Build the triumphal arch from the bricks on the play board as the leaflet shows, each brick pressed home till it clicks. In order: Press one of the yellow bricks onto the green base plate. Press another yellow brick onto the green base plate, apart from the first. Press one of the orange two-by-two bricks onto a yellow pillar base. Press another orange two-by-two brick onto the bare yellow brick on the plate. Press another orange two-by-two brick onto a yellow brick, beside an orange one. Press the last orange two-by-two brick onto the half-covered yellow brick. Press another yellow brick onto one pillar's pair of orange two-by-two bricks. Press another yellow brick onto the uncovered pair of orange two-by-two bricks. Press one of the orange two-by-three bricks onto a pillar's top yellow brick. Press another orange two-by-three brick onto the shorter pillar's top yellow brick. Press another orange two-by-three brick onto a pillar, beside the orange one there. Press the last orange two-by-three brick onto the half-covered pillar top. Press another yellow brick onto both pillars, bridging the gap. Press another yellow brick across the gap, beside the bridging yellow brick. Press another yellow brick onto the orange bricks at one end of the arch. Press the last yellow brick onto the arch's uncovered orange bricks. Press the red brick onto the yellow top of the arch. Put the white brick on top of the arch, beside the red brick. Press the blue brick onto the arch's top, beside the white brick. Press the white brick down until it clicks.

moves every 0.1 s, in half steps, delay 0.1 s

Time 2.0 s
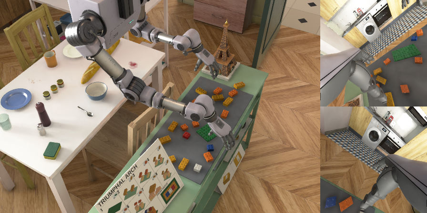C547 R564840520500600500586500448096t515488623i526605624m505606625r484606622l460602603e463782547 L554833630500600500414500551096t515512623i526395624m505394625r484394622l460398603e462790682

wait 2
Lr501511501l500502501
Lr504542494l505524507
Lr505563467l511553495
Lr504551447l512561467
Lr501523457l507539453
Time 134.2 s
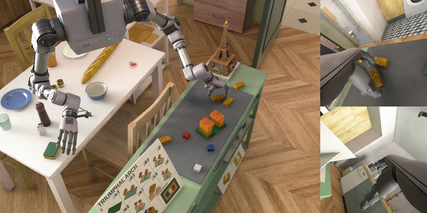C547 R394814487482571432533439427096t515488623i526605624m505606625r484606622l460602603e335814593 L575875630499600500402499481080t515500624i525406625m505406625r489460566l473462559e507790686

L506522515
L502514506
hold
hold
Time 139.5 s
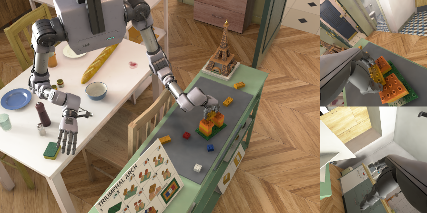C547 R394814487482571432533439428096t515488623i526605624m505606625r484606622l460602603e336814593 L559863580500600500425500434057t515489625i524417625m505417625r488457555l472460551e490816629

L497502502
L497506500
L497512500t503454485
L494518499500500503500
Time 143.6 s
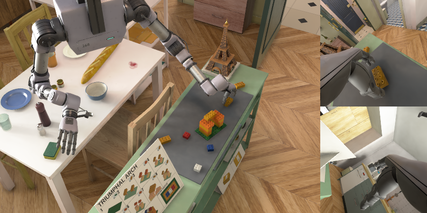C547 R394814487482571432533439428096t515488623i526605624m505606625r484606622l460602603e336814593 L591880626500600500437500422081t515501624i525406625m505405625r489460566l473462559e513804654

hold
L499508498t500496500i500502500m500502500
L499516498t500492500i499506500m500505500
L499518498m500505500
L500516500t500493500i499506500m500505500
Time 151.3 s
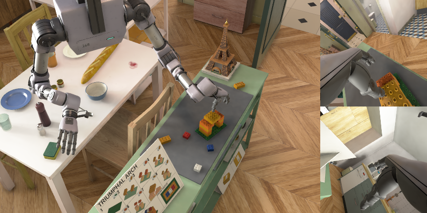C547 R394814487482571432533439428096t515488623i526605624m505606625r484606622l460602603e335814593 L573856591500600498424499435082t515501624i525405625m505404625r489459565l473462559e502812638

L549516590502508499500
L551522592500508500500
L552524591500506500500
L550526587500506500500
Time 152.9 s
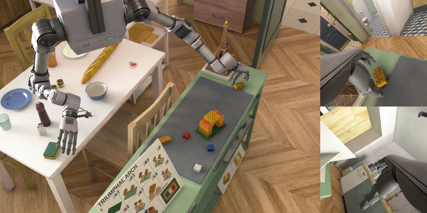C547 R394814487482571432533439428096t515488623i526605624m505606625r484606622l460602603e336814593 L612878662499600500413499451081t515501624i525406625m505405625r489460566l473462559e522789671

L502516503
hold
hold
hold
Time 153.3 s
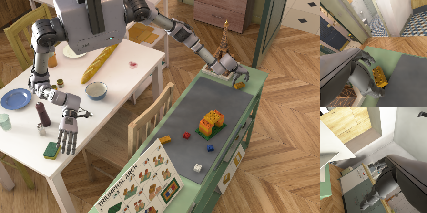C547 R394814487482571432533439428096t515488623i526605624m505606625r484606622l460602603e336814593 L613880662500600500412500452081t515501624i525406625m505405625r489460566l473462559e521791669

hold
L505500507490500507500
L508498511481500511500
L510496510485502506500
L502502503
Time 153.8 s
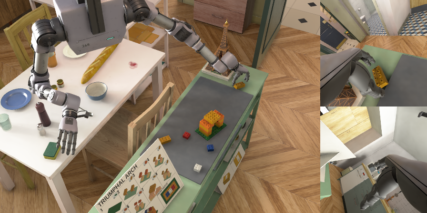C547 R394814487482571432533439428096t515488623i526605624m505606625r484606622l460602603e336814593 L614880663496600493412494452081t515501624i525406625m505405625r489460566l473462559e523789669

L497506500498500501500
hold
hold
hold
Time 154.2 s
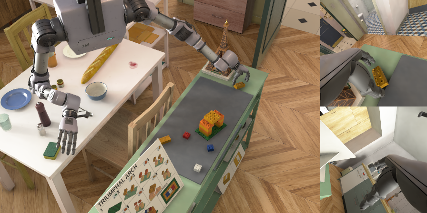C547 R394814487482571432533439428096t515488623i526605624m505606625r484606622l460602603e336814593 L614881663495599490412491453081t515501624i525406625m505405625r489460566l473462559e524789669

L500508500t500497500i500502500m500502500
L502518499500500503500t500494500i500505500m500505500
L500520500t500494500m500505500
L499518498t500494500i500505500m500505500
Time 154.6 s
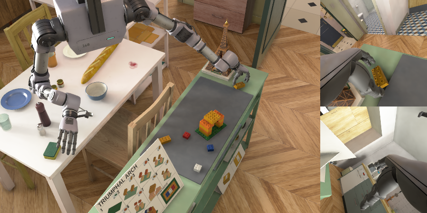C547 R394814487482571432533439428096t515488623i526605624m505606625r484606622l460602603e336814593 L614882664494599490412490453076t515499624i525408625m505407625r489460566l473462559e524790665

L498512501t500494500i500505500m500505500
L499508498t500495500i500505500m500505500
Lt500495500i500505500m500505500
L500502500t500495500i500505500m500505500
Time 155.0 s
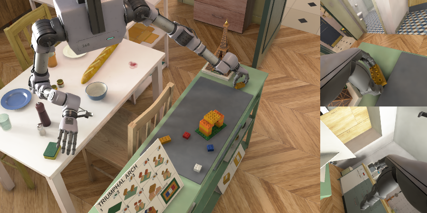C547 R394814487482571432533439428096t515488623i526605624m505606625r484606622l460602603e336814593 L614885663494599490412490453063t515492624i524414625m505414625r489460566l473462559e524792661

Lt501492500i500504500m500503500
Lt502474496i499512499m500511498r500500498l500500498
Lt503458490i498520498m500519496r500500497
Lt504454487i498523497m500522495l500500497
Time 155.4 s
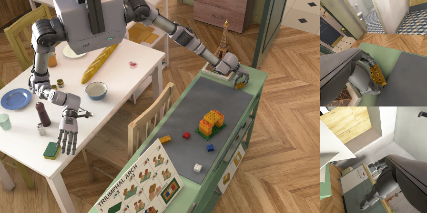C547 R394814487482571432533439428096t515488623i526605624m505606625r484606622l460602603e336814593 L614885663494599490412490453058t515489624i524416625m505416625r489459565l473462558e524792661

L500498500t504453486i498525496m500524494r500500497
L500494500r500500497l500500498
L496476491500504497500l500500498
L489456478500510497500r500499497l500500498
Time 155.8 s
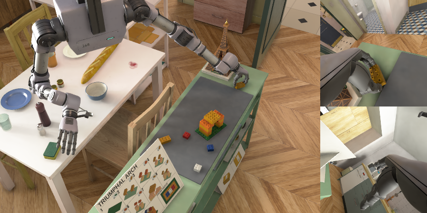C547 R394814487482571432533439428096t515488623i526605624m505606625r484606622l460602603e336814593 L614885663494599490412490453057t513489624i524417625m505416625r489459561l473462556e524792662

L479450463500520497500
L469450446499526498500t507453485r500499497l500499498
L462458433499532498500
L459466429500534497500
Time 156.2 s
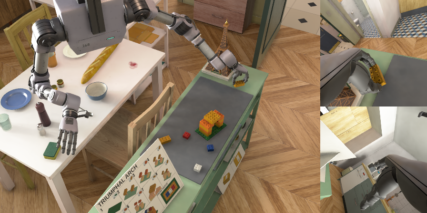C547 R394814487482571432533439428096t515488623i526605624m505606625r484606622l460602603e336814593 L610875656495600492407493464057t513489624i524417625m505416625r488458558l473462554e523783678

L458474427499536496500r500499499l500499498
L457478425499536496500
L459480426500536497500
L461482427500536497500
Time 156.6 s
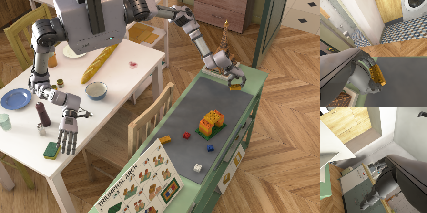C547 R394814487482571432533439428096t515488623i526605624m505606625r484606622l460602603e336814593 L601869641497600493401496488057t514488624i524417625m505416625r488457556l472461551e524775685

L461486427500536497500
L459488429500536497500
L459488429500534497500
L461486427502534499500
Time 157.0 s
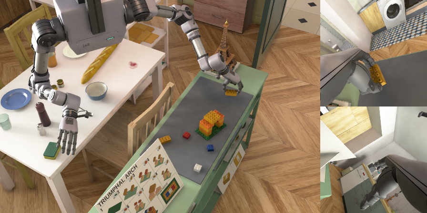C547 R394814487482571432533439428096t515488623i526605624m505606625r484606622l460602603e336814593 L592866626498600495401498514057t514488624i524417625m505416625r488457556l472461551e523775685

L461484427502536499500
L459484429502536499500
L459482429500536497500
L459482429500534497500
